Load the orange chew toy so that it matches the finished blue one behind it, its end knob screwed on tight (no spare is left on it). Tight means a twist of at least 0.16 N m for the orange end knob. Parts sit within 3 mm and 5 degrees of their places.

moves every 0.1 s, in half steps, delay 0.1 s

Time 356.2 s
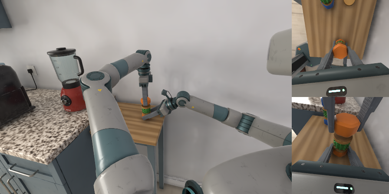C527 R493632444422555530536500593056e622620395 L496608443500600500508500600056e457551367

L500502497500632500500
L500502497500646500500
L501502499500650500500
L501502499500652500500
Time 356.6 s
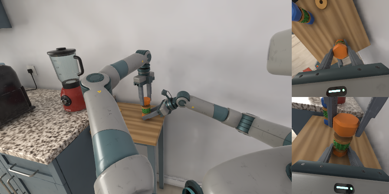C527 R493632444422555530536500593056e622620395 L496608442500600500570500571056e456552368

L501502499500652500500
L501502499500652500500
L501502499500652500500
L501502499500652500500
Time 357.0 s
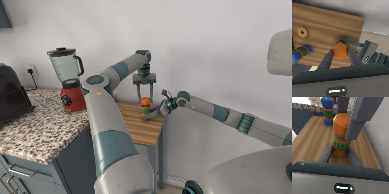C527 R493632444422554530536500593056e622620395 L496609442500600500600500494056e456554368

L501502499500652500500
R500498497500500500500 L501502499501652499500e504508504
L501502499501652499500
L501502499501652499500
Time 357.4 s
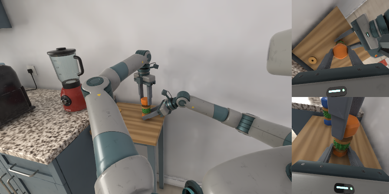C527 R493632444422554530536500593056e622620395 L496609442500600500561500421056e456556369

L503502497500652500500
L503502497500652500500
L503502497500652500500
L503502497500652500500
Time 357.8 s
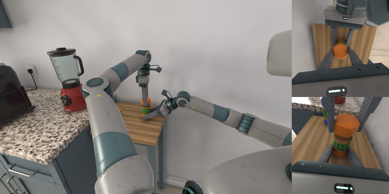C527 R493632444422554530536500593056e622620395 L496609443500600500480500402056e456557369

L503502497500652500500
L503502497500654500500
L503502497500654500500
L503502497500652500500
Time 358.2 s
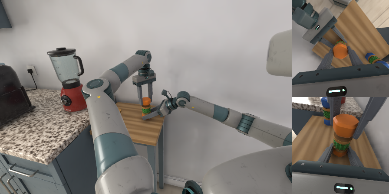C527 R493632444422554530536500593056e622620395 L496609443500600500413500451056e456558369

L503502497500646500500
L502500496500610500500
hold
hold
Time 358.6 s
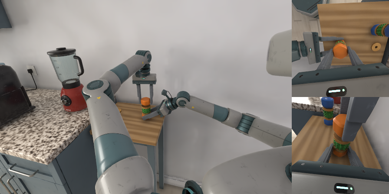C527 R493632444422554530536500593056e622620395 L496609443500600500402500522056e456559369

L500500497499510499500
hold
hold
L502500496500500500500
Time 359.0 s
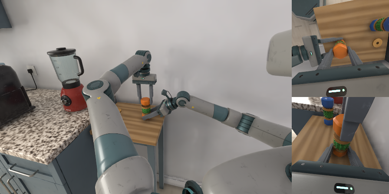C527 R493632443422555530536500593056e622620395 L496609443500600500404500529056e456559369

hold
hold
hold
L501500499500452500510e507472496
L501500499500406500500
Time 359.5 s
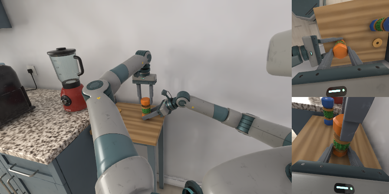C527 R493632443422554530536500593056e622620395 L496609443500600500404500529056e456559369

L501500499500368500500e507468493
L500498497501354499500
L500496497501350499500
L500498497501350499500
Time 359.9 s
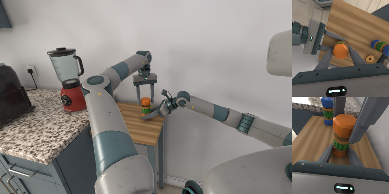C527 R493632443422555530536500593056e622620395 L496610443499600500402499479066e456554368

L501498499499350499500
L500498497499350499500
L501498499500348500500e510486499
L500496497500348500500
